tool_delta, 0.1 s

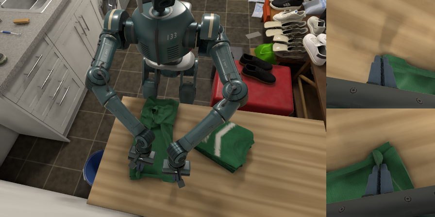R -178 888 184, -26 90 -36, -95 -17 25, 3. L -14 885 136, -5 96 -28, -100 -3 8, 3. Base. Camera 1738, -7 87 48, 100 8 0

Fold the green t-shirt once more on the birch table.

R502501502500500500497 L500500500500500500498 B500500500
